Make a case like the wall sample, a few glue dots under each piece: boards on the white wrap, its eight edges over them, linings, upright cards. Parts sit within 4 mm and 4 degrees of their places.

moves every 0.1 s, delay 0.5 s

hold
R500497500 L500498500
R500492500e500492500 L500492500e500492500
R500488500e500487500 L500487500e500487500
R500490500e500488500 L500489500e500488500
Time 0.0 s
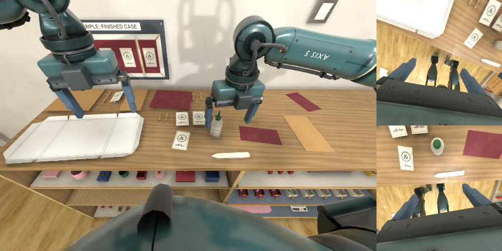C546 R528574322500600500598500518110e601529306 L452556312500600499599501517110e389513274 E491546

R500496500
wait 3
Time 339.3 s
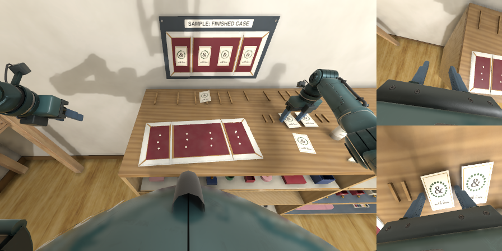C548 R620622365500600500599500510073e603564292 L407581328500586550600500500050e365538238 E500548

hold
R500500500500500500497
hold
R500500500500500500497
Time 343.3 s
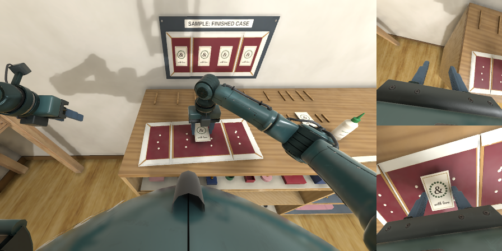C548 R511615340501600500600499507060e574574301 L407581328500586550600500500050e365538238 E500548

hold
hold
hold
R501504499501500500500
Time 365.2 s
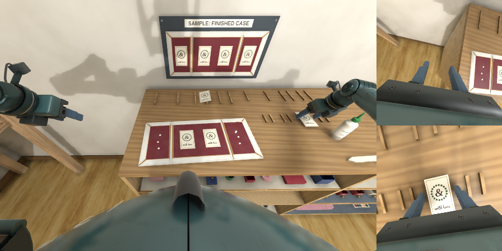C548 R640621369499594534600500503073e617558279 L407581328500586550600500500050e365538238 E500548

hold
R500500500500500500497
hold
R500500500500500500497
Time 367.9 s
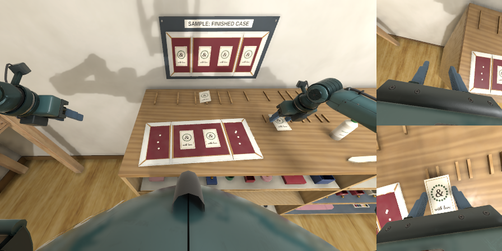C548 R597613356499594534600499504060e625557268 L407581328500586550600500500050e365538238 E500548

R457502487500499500500
R463502489
R473502492e489505512
R483501495
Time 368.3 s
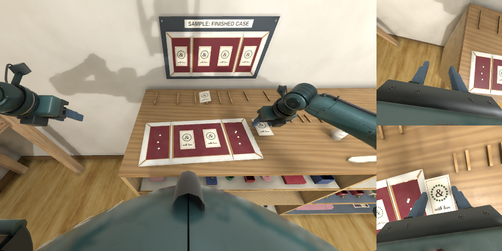C548 R576614350499594534600500505060e622561271 L407581328500586550600500500050e365538238 E500548

R492500498
hold
hold
hold
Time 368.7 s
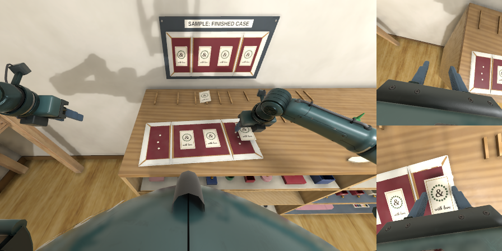C548 R557615345498594534600500506060e616566278 L407581328500586550600500500050e365538238 E500548

hold
R501503500501498500496
R502507501502497500509
R502509501
R501510500
R500510500
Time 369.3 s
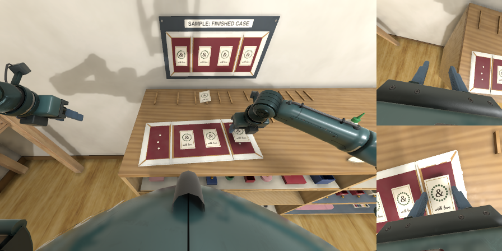C548 R553615343498594534600500506060e614566280 L407581328500586550600500500050e365538238 E500548

R500509500
R500505500
R500502500
hold
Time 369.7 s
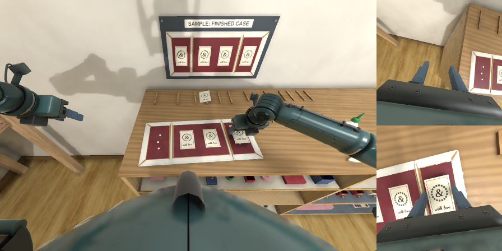C548 R553617343497593536600500509060e615567278 L407581328500586550600500500050e365538238 E500548

hold
R500500500
R500499500500500501510
R500499500500500501509
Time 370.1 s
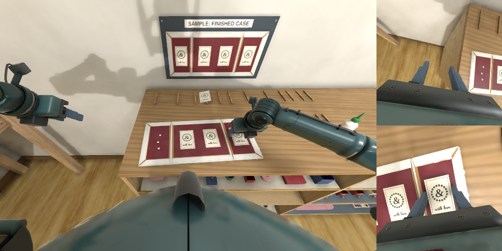C548 R553621343497593536600499509060e614568278 L407581328500586550600500500050e365538238 E500548

R500499500500500500500
hold
R500500500
hold
R500499500
R500493500
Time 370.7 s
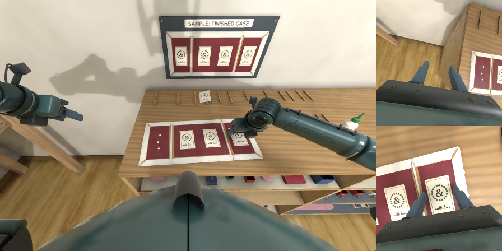C548 R553621343496593536600500509070e615568278 L407581328500586550600500500050e365538238 E500548

R500484500
R500473500
R500465500
R500470499
R500480499
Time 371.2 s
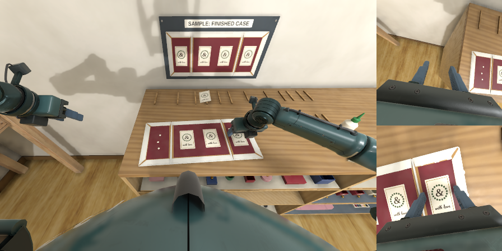C548 R553620343497593536600500509069e615568278 L407581328500586550600500500050e365538238 E500548

R500490500
hold
hold
hold
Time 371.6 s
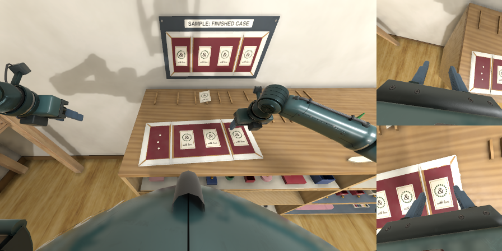C548 R553608343497593536600500509069e615564279 L407581328500586550600500500050e365538238 E500548

B500502500
B499508500
B499516501
B498523501
B498528501
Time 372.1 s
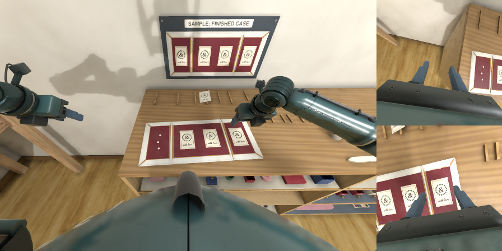C548 R553604343497593536600500509069e615563280 L407581328500586550600500500050e365538238 E500548

B498530501
B498530501
B498527501
B498521501
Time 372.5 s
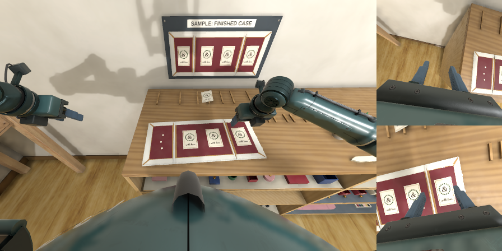C548 R553604343497593536600500509069e616563280 L407581328499586550600500501050e366538238 E500548

B499513500
hold
hold
hold
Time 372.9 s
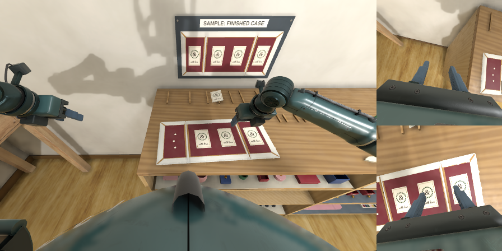C548 R553604343497593536600500509069e617563280 L407581328500586550600500500050e367538238 E500548

hold
hold
R499501508501500500460
R499502517502501500460
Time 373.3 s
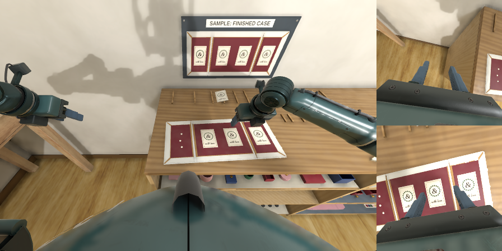C548 R553604343497593536600500509069e615563280 L407581328500586550600500500050e365538238 E500548

R497503531504501500460
R495504543506501500460
R495505551507502500460
R495505553507502501464
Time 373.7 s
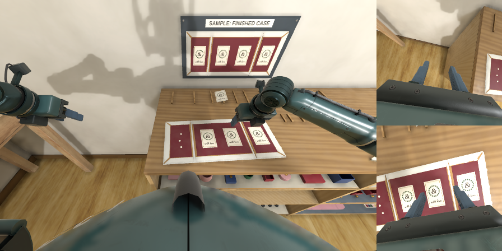C548 R553604344497593536600500509068e615563280 L407581328500586550600500500050e365538238 E500548

R495505554508502501500
R495505555508502500500e472501521
R494506555508502500500e469498522
R494505554508502500500e467497521
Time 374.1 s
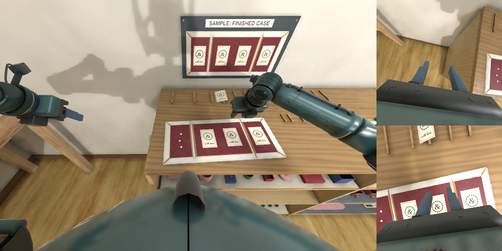C548 R551606362498590543600499507027e608565287 L407581328500586550600500500050e365538238 E500548

R495504552508502500500
R496504548507502500500
R497503536505502501500
R498502523504501500500
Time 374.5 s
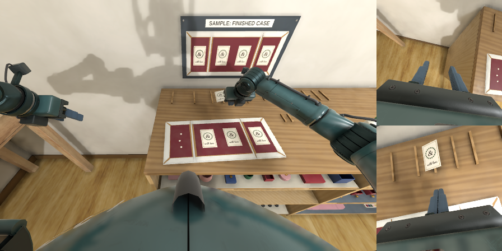C548 R549609382498586551600499504000e598566294 L407581328500586550600500500050e365538238 E500548

R499500511
R500500503501500500500
R500500500
hold
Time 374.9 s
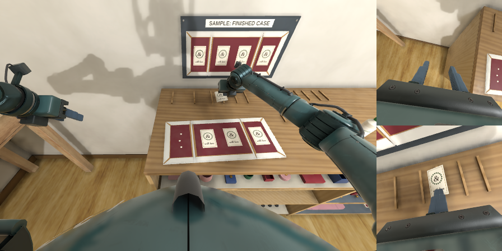C548 R547611405499580560600500501000e580564304 L407581328500586550600500500050e365538238 E500548

hold
R500507500
R500514500
R500517499500499500500
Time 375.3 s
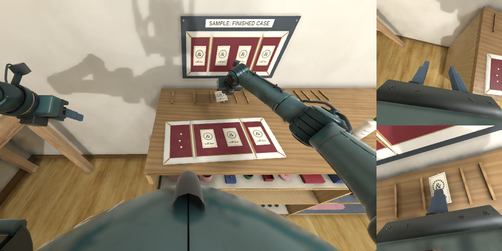C548 R546611408500579561600500501000e577564305 L407581328500586550600500500050e365538238 E500548

R500516500
R501514500
R500510499
R502506497
R503504494
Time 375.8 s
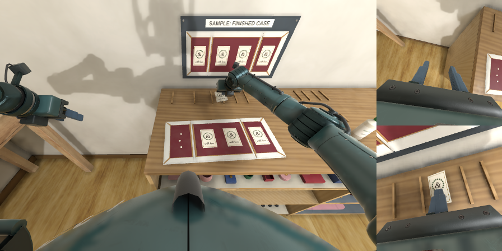C548 R546614407500579561600500501000e576565305 L407581328500586550600500500050e365538238 E500548

R504504491
R505504490
R505504490
R505504491
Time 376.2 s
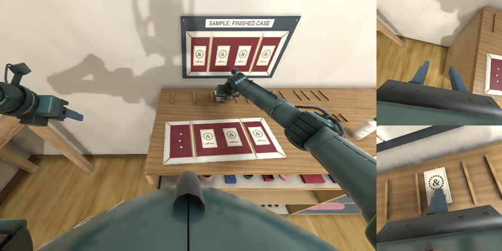C548 R546620407499579562600500502000e575567304 L407581328500586550600500500050e365538238 E500548

hold
hold
hold
hold
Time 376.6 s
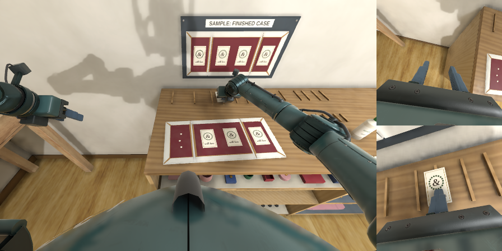C548 R547620405499578562600500502000e579569303 L407581328500586550600500500050e365538238 E500548

hold
R501502499
R501500500
R501497500
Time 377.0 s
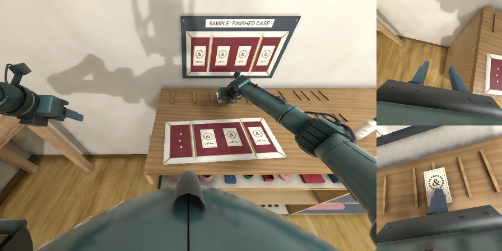C548 R548620403499578562600500502000e582569301 L407581328500586550600500500050e365538238 E500548

R500493500500500500540
R499491501500500500540
R499490501500500500540
R498488502500501500540
R498486502500501500540e500491504
R497487502500500500540
R499491501500500500534
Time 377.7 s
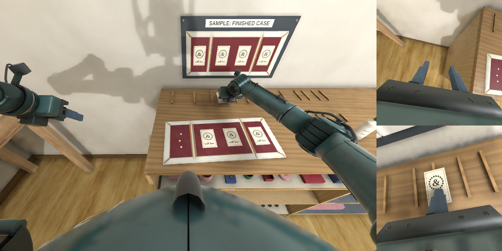C548 R548618403499579562600500502007e582568302 L407581328500586550600500500050e365538238 E500548

hold
R500499500
hold
hold
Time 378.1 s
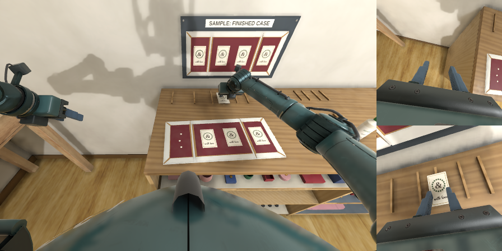C548 R548613403500579562600500501043e582565303 L407581328500586550600500500050e365538238 E500548

R500500500
hold
hold
R500506500
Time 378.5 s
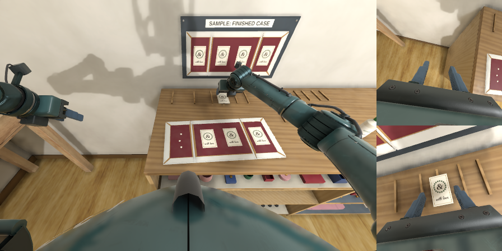C548 R547611404500579562600500501073e582565303 L407581328500586550600500500050e365538238 E500548

R501513500500499500500
R501518499
R500518500
R499516500
R500513500
R500507500
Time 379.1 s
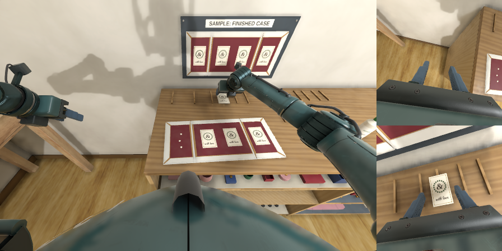C548 R547613404499579562600500501073e582565303 L407581328500586550600500500050e365538238 E500548

hold
hold
R500500500500500500497
hold
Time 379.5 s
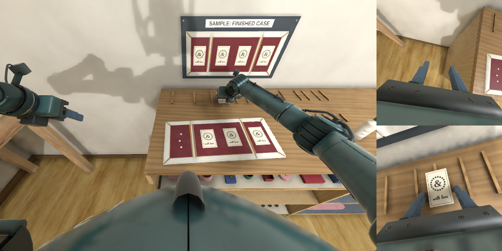C548 R548620403499579562600500502073e580569302 L407581328500586550600500500050e365538238 E500548

R500500500500500500497
hold
R500500500500500500497
hold
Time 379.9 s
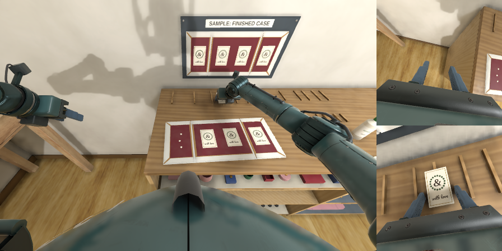C548 R547621403499579562600500502070e580569302 L407581328500586550600500500050e365538238 E500548

R500500500500500500497
hold
R500500500500500500497
hold
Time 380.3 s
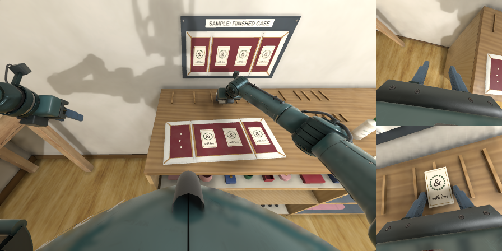C548 R547621403499579562600500502064e580569302 L407581328500586550600500500050e365538238 E500548

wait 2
R500494500
R500487499
R496479494
R489476487
R480483476500499500500e514498496
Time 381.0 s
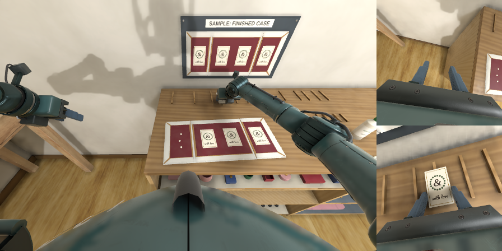C548 R547621403499579562600500502060e580569302 L407581328500586550600500500050e365538238 E500548

R473495466
R470503462499499500500
R468504461
R468503461
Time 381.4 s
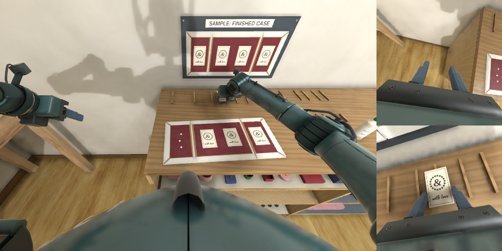C548 R547616402499579562600500502060e582568302 L407581328500586550600500500050e365538238 E500548

R469503462500499500500
R469503462
R469503462499499500500e493508499
R469503462e490507500
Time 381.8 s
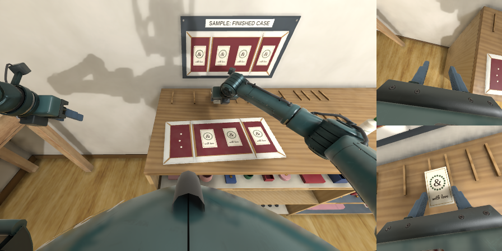C548 R536612389498579562600500503060e587569299 L407581328500586550600500500050e365538238 E500548

R468503461e487509500
R468503461500499500500
R469503462
R469503462
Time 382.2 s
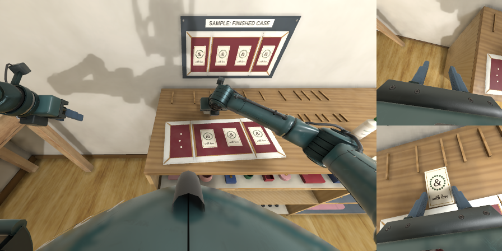C548 R523612372498578562600500504060e587574297 L407581328500586550600500500050e365538238 E500548

R469502463499499500500
R472503465e478508501
R476502470
R482501479
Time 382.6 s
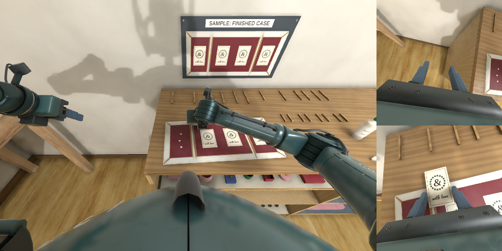C548 R508613353497578562600500505060e580580296 L407581328500586550600500500050e365538238 E500548

R488501486
R495501494
hold
hold
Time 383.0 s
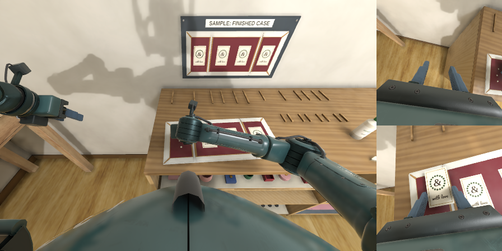C548 R495614338496579561600500506060e570583296 L407581328500586550600500500050e365538238 E500548

hold
hold
R501503500500499500496
R502506500500499500509
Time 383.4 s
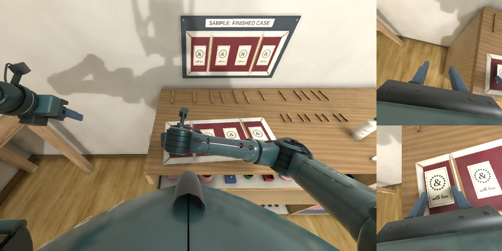C548 R491614332496579561600500506060e567585296 L407581328500586550600500500050e365538238 E500548

R502509500
R501509501
R500509500
R500507500
R500504500
hold
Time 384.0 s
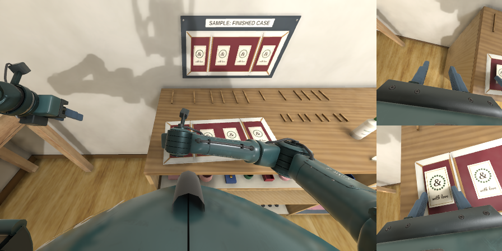C548 R491615332496579561600500507059e568585295 L407581328500586550600500500050e365538238 E500548

hold
R500499500
R500498500500500500510
R500498500500500500509
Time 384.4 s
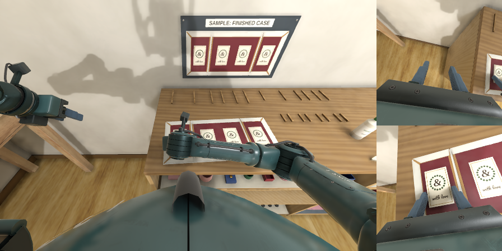C548 R491619333496579561600500507060e568586294 L407581328500586550600500500050e365538238 E500548

hold
hold
hold
hold
R500499500
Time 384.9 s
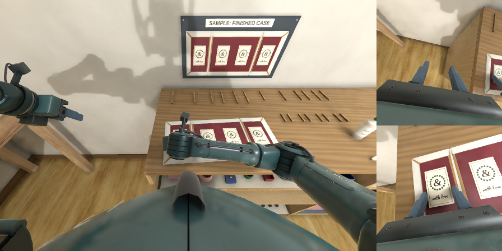C548 R492619333496579561600500507063e568586294 L407581328500586550600500500050e365538238 E500548

R500493500
R500485500
R500473499e497489508
R500466499e495485511
R500470500
R500480500
